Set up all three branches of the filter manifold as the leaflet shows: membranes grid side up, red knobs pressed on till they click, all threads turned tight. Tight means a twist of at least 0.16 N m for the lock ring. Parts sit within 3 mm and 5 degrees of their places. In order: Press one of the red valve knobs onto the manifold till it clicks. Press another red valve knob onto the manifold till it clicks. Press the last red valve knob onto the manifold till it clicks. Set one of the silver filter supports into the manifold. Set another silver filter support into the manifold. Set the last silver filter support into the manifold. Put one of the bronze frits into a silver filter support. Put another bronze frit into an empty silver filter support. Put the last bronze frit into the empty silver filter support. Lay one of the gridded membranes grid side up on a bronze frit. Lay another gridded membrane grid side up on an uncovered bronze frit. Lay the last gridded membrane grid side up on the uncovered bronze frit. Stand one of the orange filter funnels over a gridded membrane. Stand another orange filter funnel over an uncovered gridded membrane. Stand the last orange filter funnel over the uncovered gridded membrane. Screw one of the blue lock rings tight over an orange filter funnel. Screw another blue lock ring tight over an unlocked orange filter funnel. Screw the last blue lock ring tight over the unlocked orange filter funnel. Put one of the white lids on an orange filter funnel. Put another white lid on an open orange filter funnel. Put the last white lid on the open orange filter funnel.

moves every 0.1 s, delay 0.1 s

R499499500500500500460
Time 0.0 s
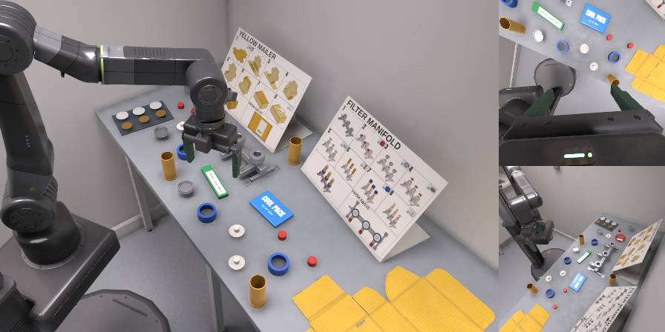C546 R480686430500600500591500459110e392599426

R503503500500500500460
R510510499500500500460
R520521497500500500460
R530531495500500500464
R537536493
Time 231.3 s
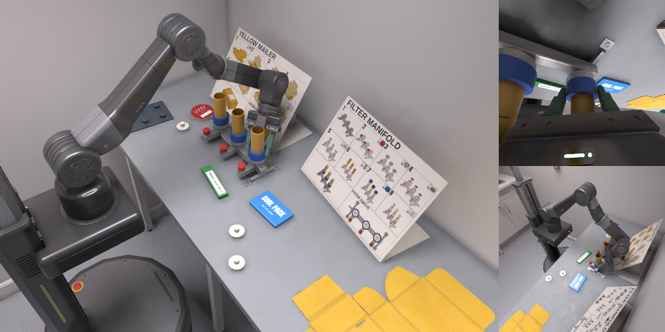C546 R508750511477580444593500462058e456647512

R500499500500516500500
R499499500500518500500
R499499500500519500500
R499499500500519500500
R499499500500518500500
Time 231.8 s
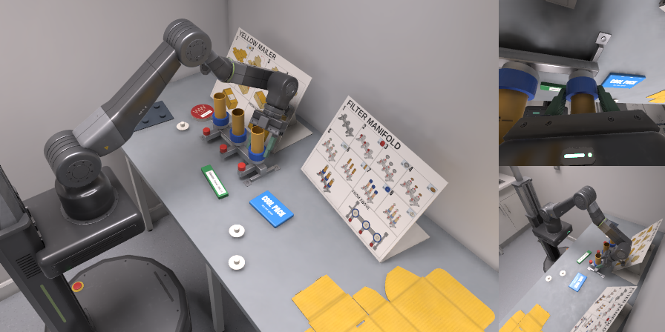C546 R508750511463580453579500438058e460650510

R499499500500518500500
R499499500500519500500
R500499500500519500500
R500499500500519499500
R500499500500519500500
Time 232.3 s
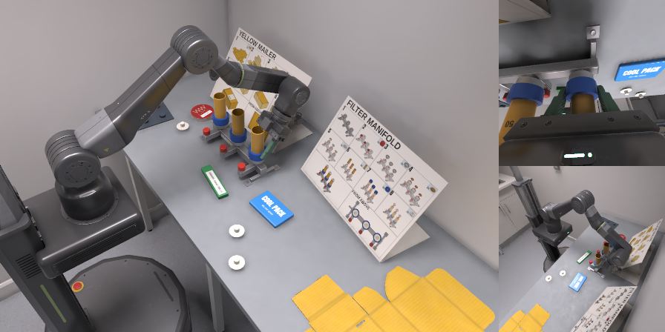C546 R508751511448580470550500413058e466652504

R499499500500519500500
R500498500500518500500
R500498500500519500500
R500498500500519499500
R498498500500517500500
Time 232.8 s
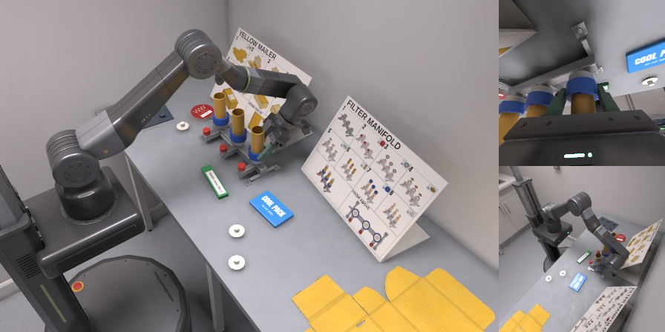C546 R508751511441580489519500402059e468650498

R499499500500511500500
R500499500500506500500
hold
hold
R500499500500503500511
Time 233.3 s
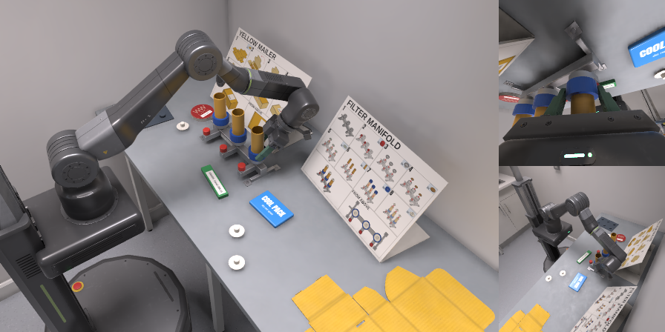C546 R508750511440580495508500400059e469650496

hold
hold
hold
R498495500
R498487500
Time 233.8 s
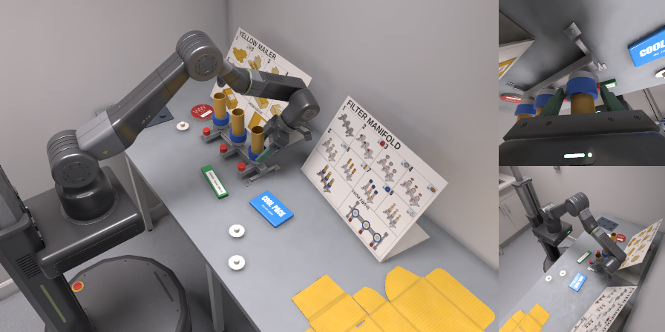C546 R508750511439579497506500400070e469650496

R499476499500500499500
R499462498500498497500
R499452497500496496500
R499448496500495495500
R499447494500495494500
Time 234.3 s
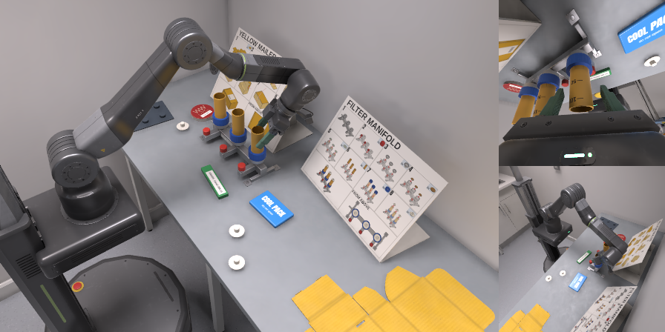C546 R508729510444583494511500401070e460637493

R499448490501495494500
R497451483501494494500
R495458475501494493500
R494470467501494493500
R493490459501493493500
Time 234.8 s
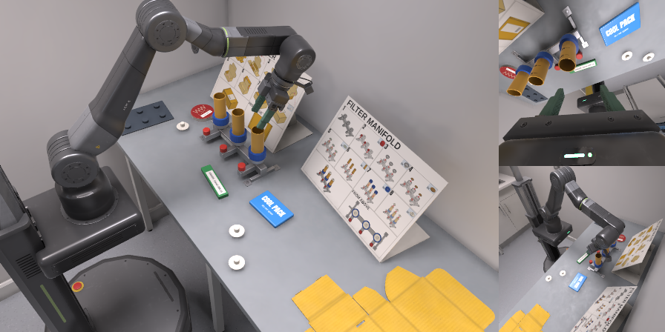C546 R507707501455589491520500402070e450624487

R492509455502493493500
R491521455502493493500
R492528456502493492500
R492530457502493492500
R492530457502492492500
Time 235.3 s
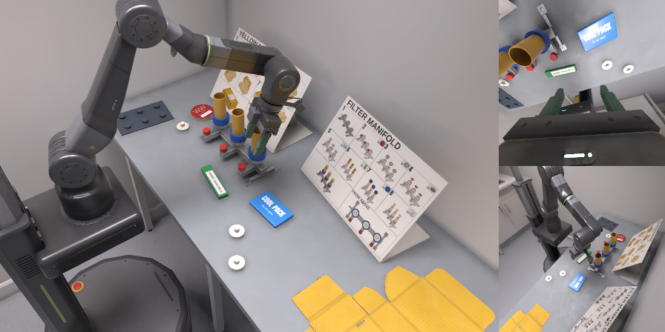C546 R503715477469595490533500405070e441615475

R492530457502492492500
R492530458503493492500
R492530458503493493500
R492529458503493493500
R492529458503494493500
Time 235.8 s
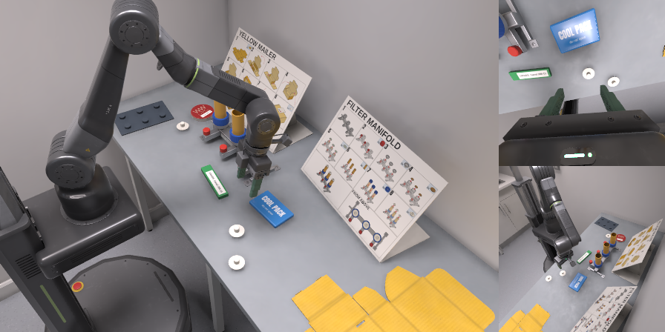C546 R500732453484598492546500411070e440612466

R491529458503494493500
R491530458503494494500
R492530459503494494500
R492530459503495495500
R492529463502496496500
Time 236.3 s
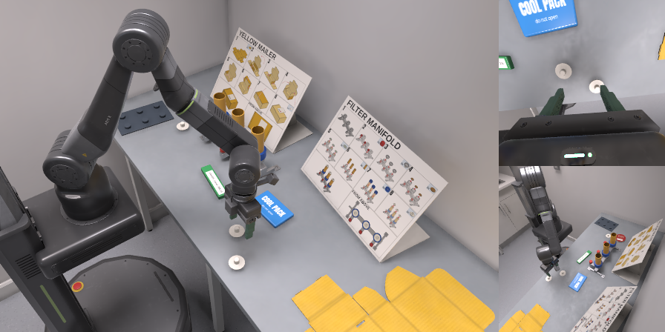C546 R496749430496600498556501417070e446616453

R493526470501497497500
R495520479501498498500
R497513489
R498508496
R498503499499500499500
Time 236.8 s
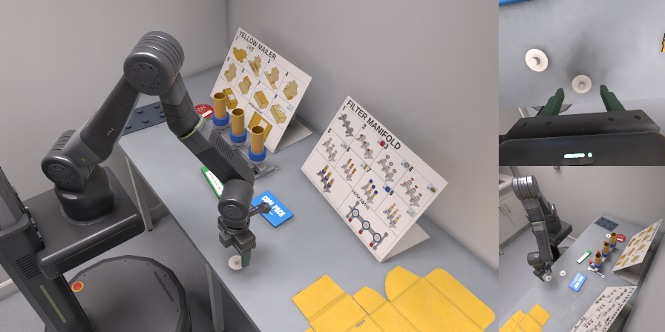C546 R494761418499600500559501419070e453622443

R499500500
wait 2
R499499501
hold
R499499501
R499499501
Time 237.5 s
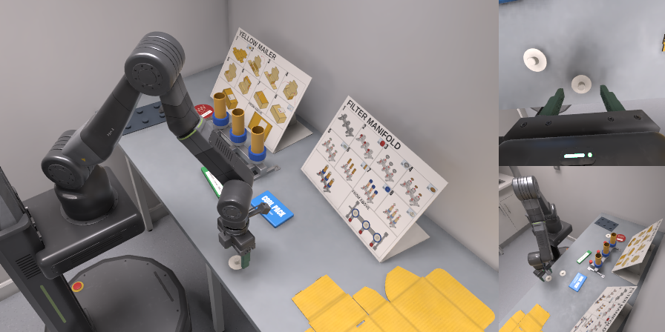C546 R493761418500600500559500419070e454622443

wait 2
R499508501500500500466
R498517501
R499517500
R499512500
R499506500
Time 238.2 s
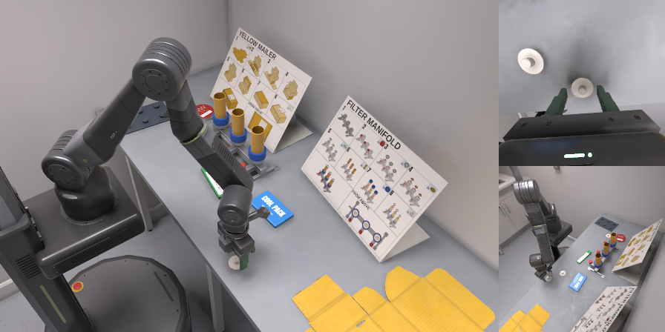C546 R493767418500600500559500419046e457626442

hold
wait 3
R499499501500500500477
hold
hold
hold
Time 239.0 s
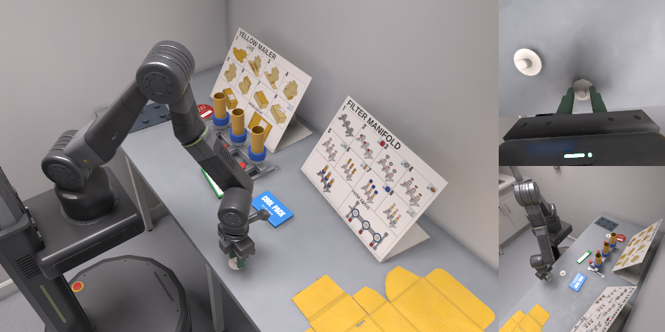C546 R493768418500600500559500419015e458627442

hold
hold
R499494501
R499485502
R501474510
R503464523
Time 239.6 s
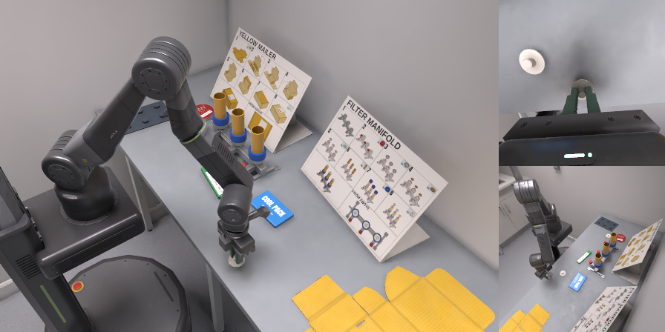C546 R493764419500600500559500419015e456625442

R505461535
R506465543
R507470547
R508474549
R508476550
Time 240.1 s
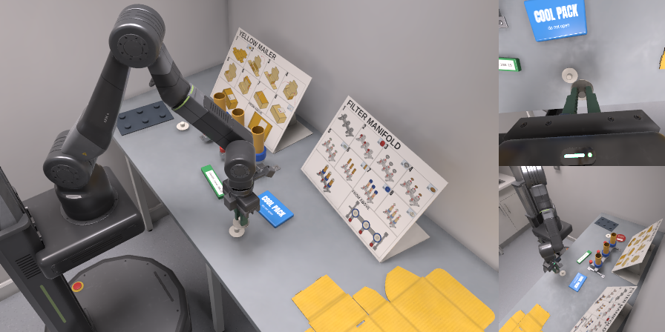C546 R497746440500600499559499419015e444614455

R508476550
R507476550
R507476551
R507477551
R508477550
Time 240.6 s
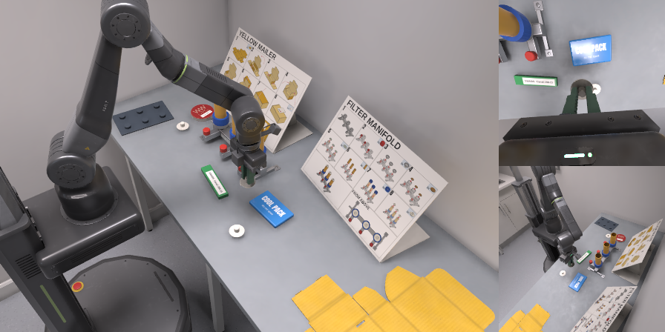C546 R501733468500600499559499419015e436610468

R508477550
R508477551
R507477551
R507478550
R507482545
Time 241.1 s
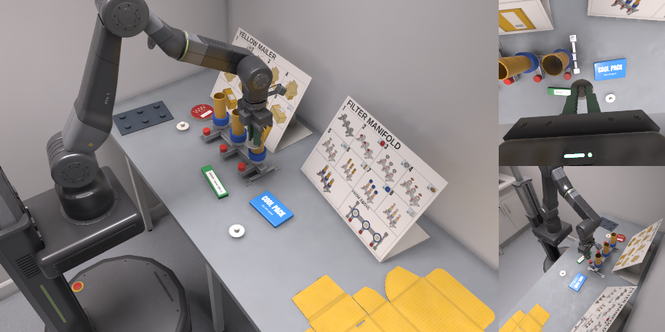C546 R506721496500600499559499419015e432609478

R506487538
R504493526
R501500514
R500502505
R500501501501500500500
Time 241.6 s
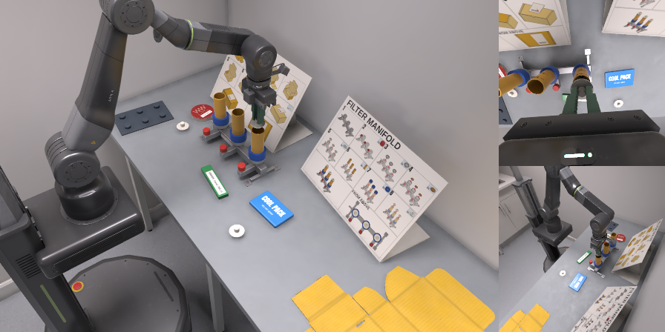C546 R508717511500600499559500419015e432612485

hold
hold
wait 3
R499500498
hold
hold
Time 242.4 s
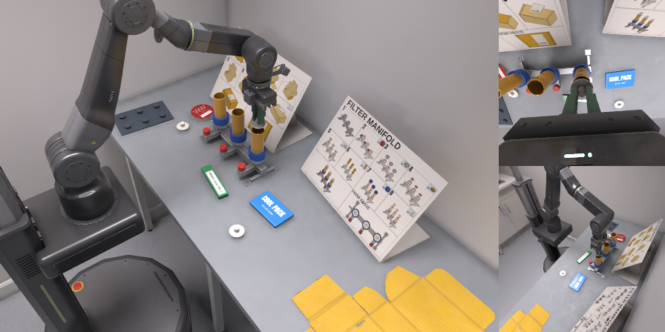C546 R509717511500600500559500419015e433612485

hold
R499504500
R499509500
R499511500
R499510500
R499508500
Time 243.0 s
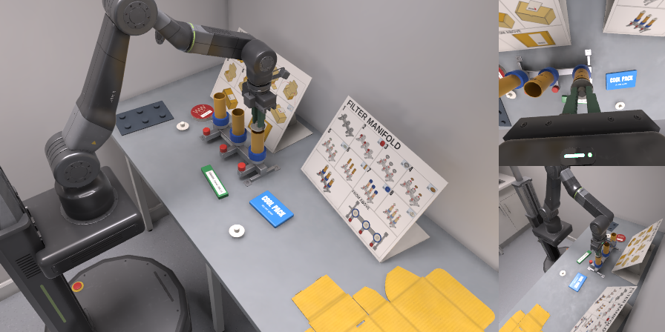C546 R509721511500600500559500419015e434613486

R499506500
hold
hold
hold
R499499499500500500521
hold
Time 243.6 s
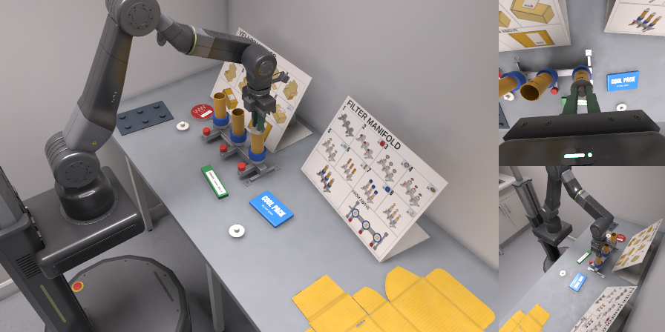C546 R509723511500600500559500419015e435614486

hold
hold
hold
hold
R499495500
R499487499
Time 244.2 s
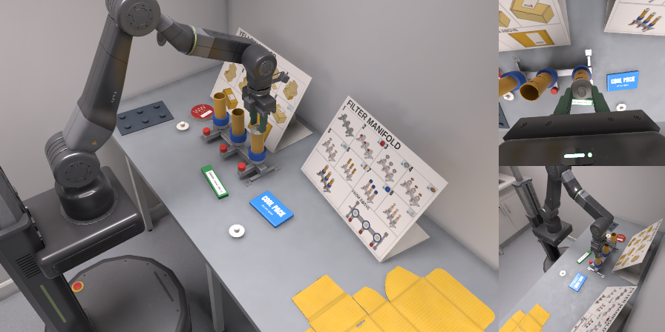C546 R509723511500600500559500419036e435614486

R497482494
R495482485
R493492474
R490507463
R489520457
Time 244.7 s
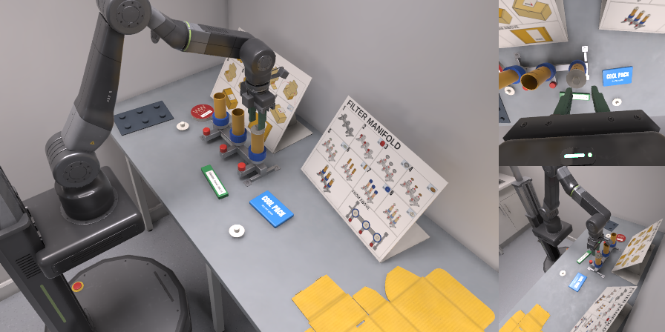C546 R507717505500600500559500419036e431610482

R488526456
R488529457
R489529458
R489530458
R488530458
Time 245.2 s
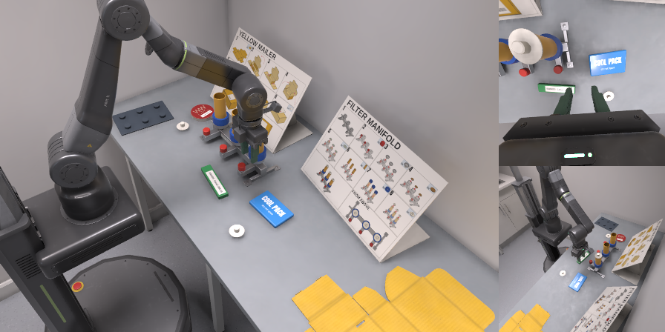C546 R501732479500600500559501419036e435610473

R488530459
R489530459
R489530459
R489531460
R490529465
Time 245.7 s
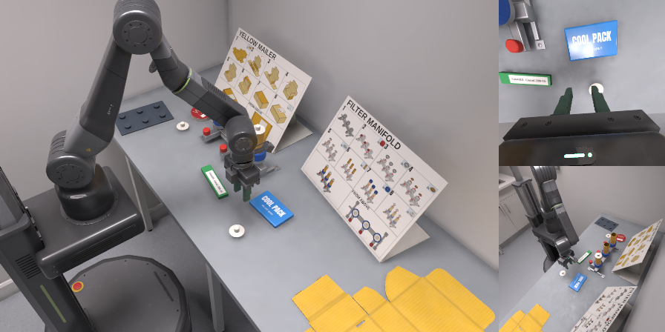C546 R496748459500600501559501419036e443614466

R492525472
R494519481
R497512491
R498506497
hold
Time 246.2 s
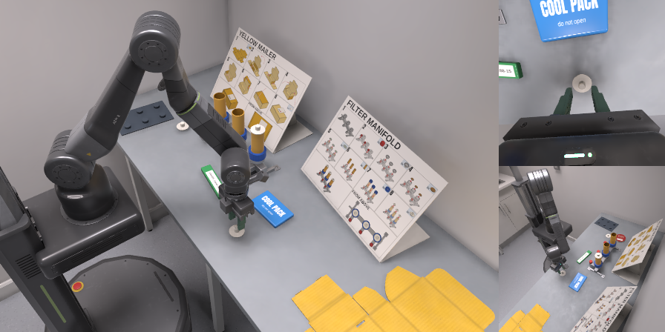C546 R493761445500600500559500419036e452620459

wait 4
R499499501
hold
hold
hold
R498509501
R498517501
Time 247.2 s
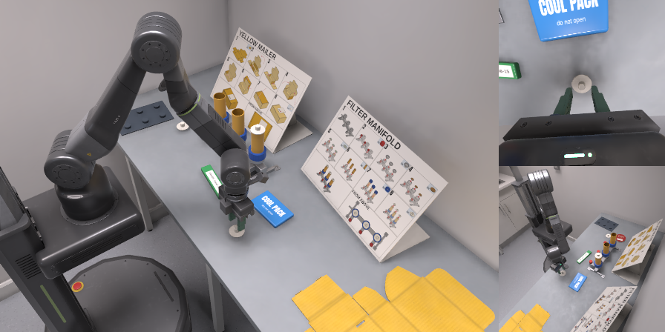C546 R492762446500600500559500419036e453621460

R499517501
R499512500
R499506500
R499502500
hold
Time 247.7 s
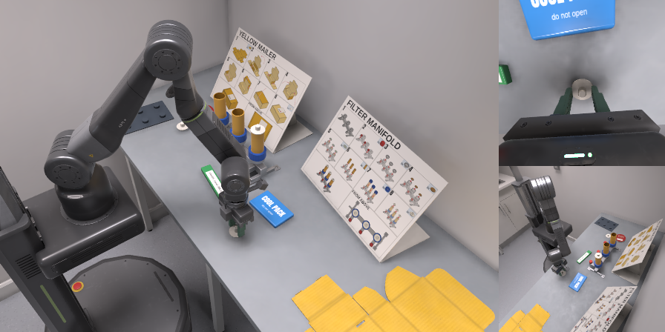C546 R492768446500600500559500419036e458625460

hold
R499499500500500500477
hold
hold
hold
R499497501
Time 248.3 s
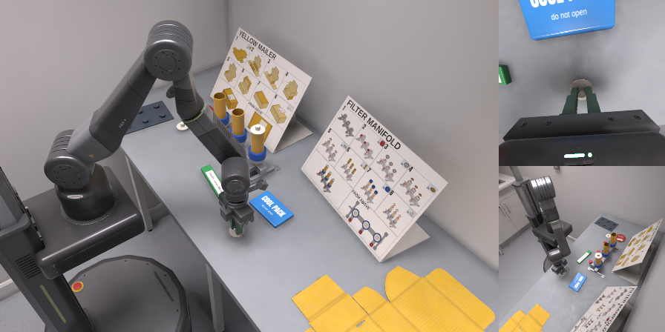C546 R492769446500600500559500419015e458625460

R499490502
R499481504500500499497
R498470514
R498462527
R499462537
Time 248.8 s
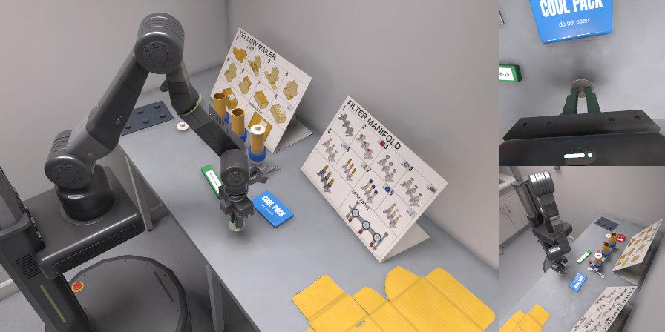C546 R493761448500600500559500419015e452620461

R499467542
R499472545
R499474547
R499475548
R499476549
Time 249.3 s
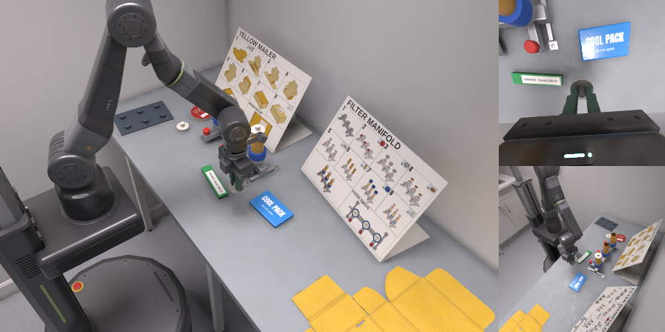C546 R492742474500600500559499419015e434610474

R499476549
R499476548
R500477548
R500477548
R499477548
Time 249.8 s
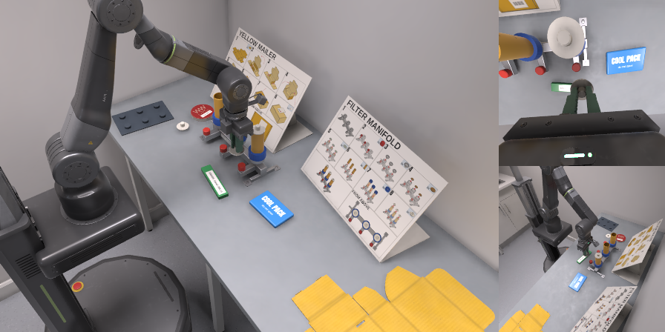C546 R492731498500600500559499419015e427608480

R499476548
R499478548
R499480546
R499485539
R500490530
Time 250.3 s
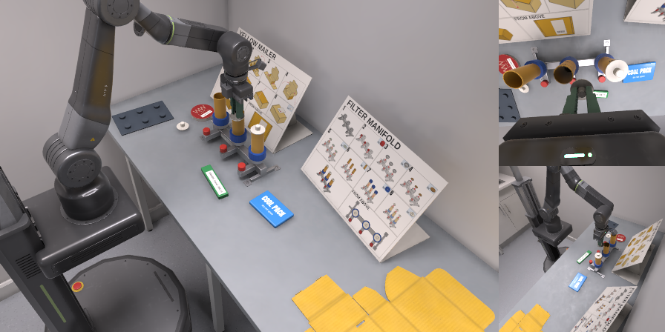C546 R492719525500600500559499419015e423609489

R500497518
R499501508
R499502502
hold
hold
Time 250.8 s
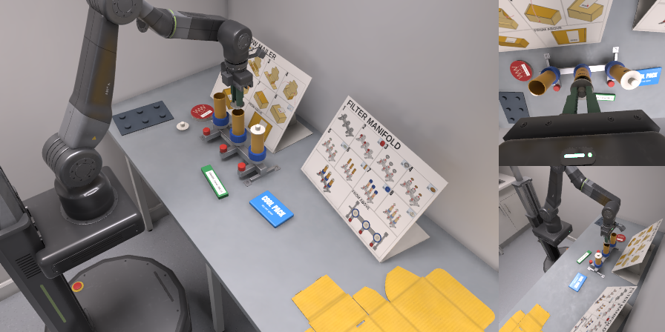C546 R492717534500600500559500419015e424611493

hold
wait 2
R500499498
hold
hold
R499500499
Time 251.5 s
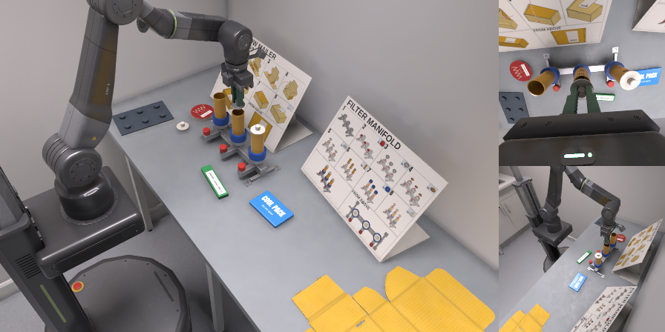C546 R492717533500600500559500419015e424611493

hold
R499500499
R499505499
R499510499
R499513500
R499512500
R499509499
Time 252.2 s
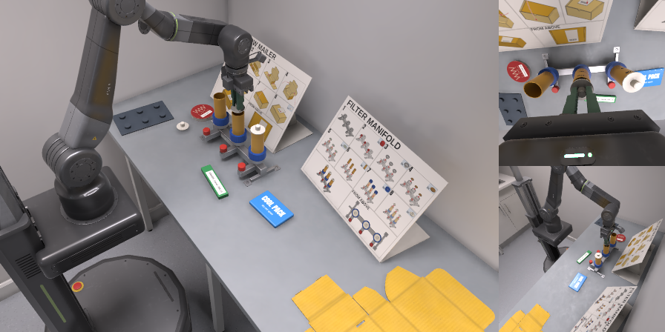C546 R492721533500600500559500419015e425612494

R500506499500500500500
R500503499
hold
hold
R499500499500500500521
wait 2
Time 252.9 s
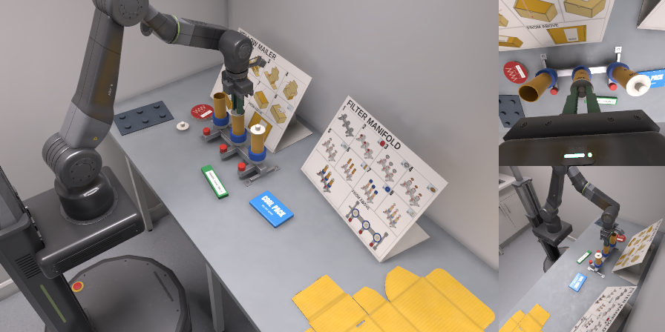C546 R492724533500600500559500419015e426613495

hold
hold
R499499500
R499494500
R499486500
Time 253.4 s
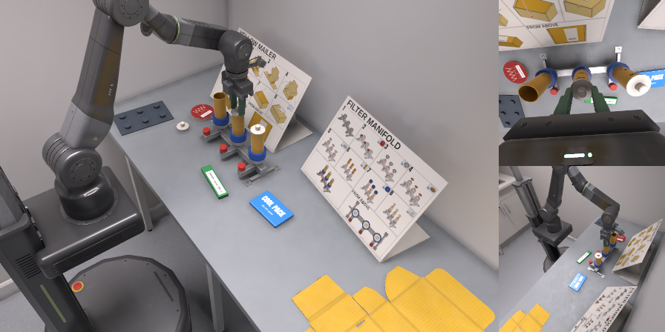C546 R492724534500600500559500419036e426612495

R494481502
R486480508
R474487515
R464500522
R459511526
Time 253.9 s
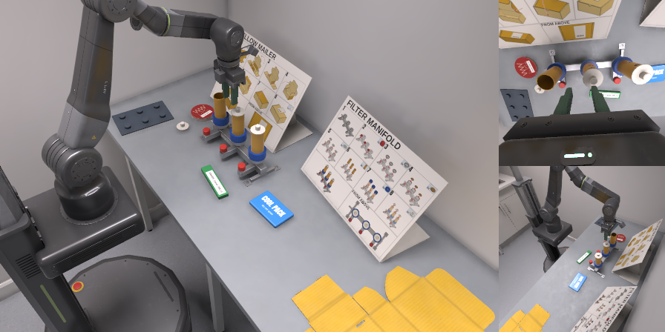C546 R484717538500600500559500419036e420609493

R458519526
R458522525
R459522524
R460523524
R460525524
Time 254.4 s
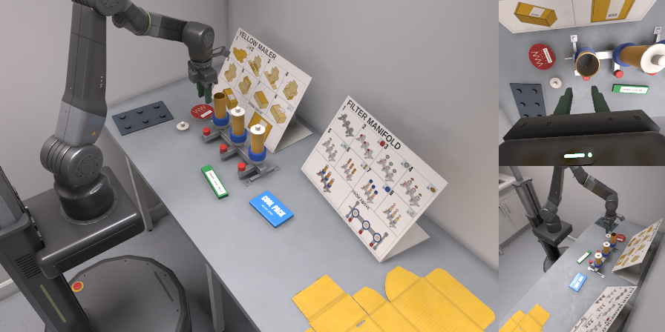C546 R462728553500600499559499419036e412610501

R462529522
R465532521
R469536518
R474541515
R481540511
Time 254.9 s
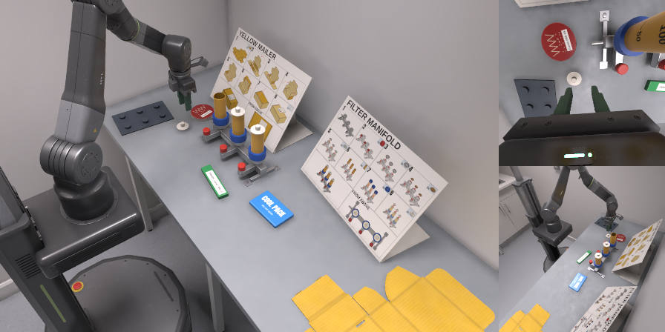C546 R441748565500600499559499419036e407618518

R489535506
R495526501
R498516499
R499507499
R500502499
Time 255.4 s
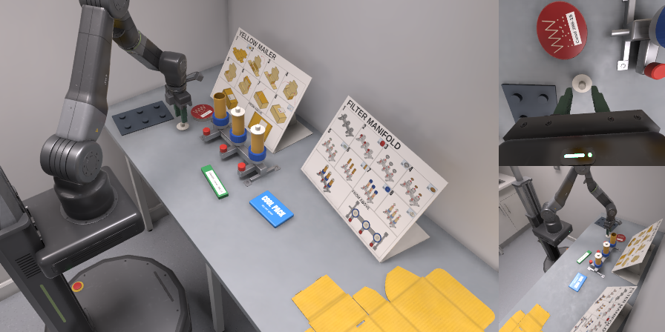C546 R438761567500600499559500419036e407625526

hold
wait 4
R500498498
hold
hold
hold
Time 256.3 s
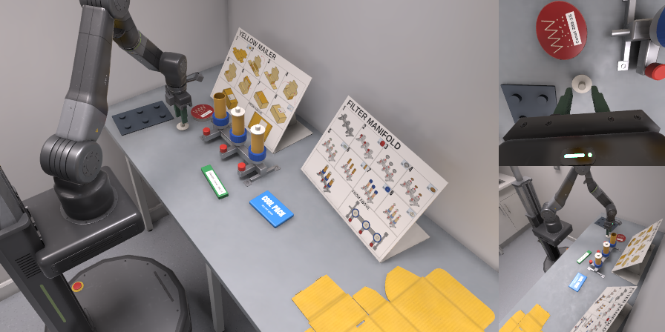C546 R438761567500600500559500419036e407625526

R500509499
R500517499
R500517499
R500512498
R500506498
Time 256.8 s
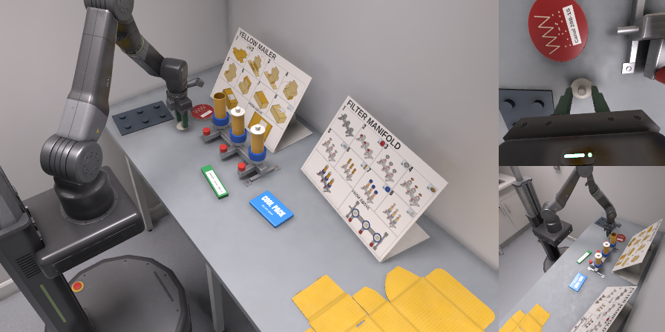C546 R439768567500600500559500419036e409630530

hold
hold
hold
R500499499500500500477
hold
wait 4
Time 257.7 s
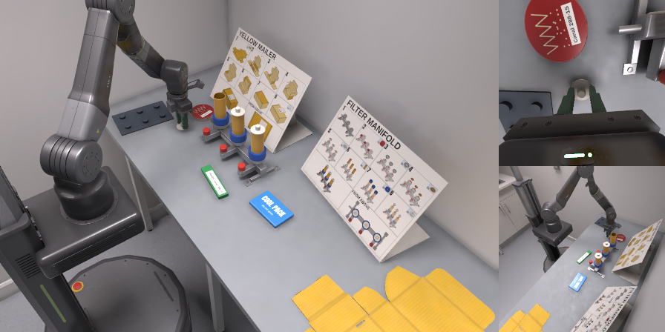C546 R439769567500600499559500419015e409630531

R499495499
R499487499
R500475498500500500497
R502461498
R504453498
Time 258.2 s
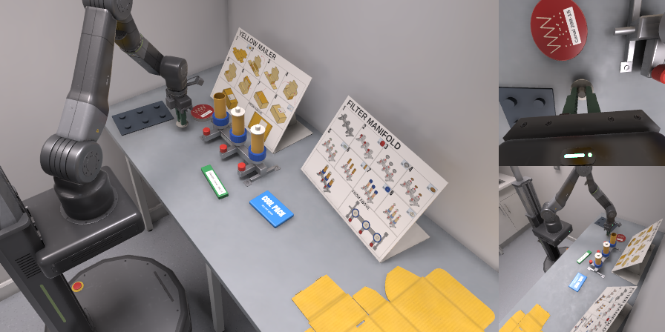C546 R439763567500600500559500419015e408626527

R506450497
R509450496
R513451495
R519454493
R525458491
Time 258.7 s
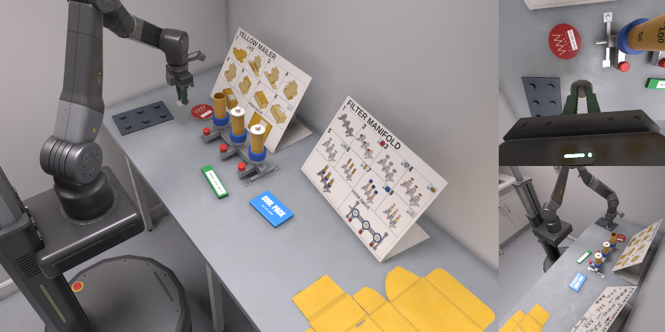C546 R444734565500600500559500419015e405612508

R532464488
R538472487
R542479486
R543484486
R539488487
